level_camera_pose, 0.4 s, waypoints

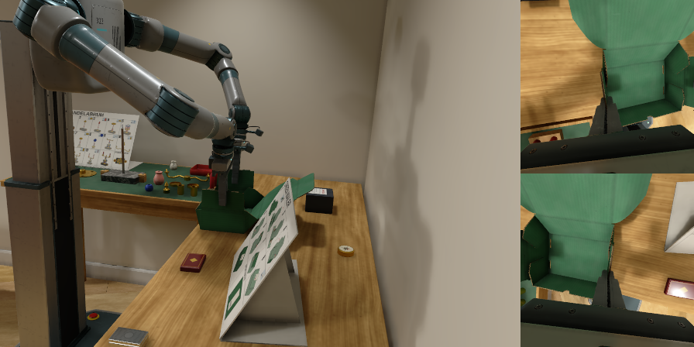R -99 486 1420, 2 99 16, -11 16 -98, 2. L -71 486 1673, -2 99 -17, -11 -17 -98, 2. Base. Camera 610, 1 26 97, 100 -6 0
R475622605502599516489516402002 L482621668498599483489483402002 B500500500

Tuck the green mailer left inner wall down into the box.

R474625595502599517489517402000 L483625679498599483489483402000
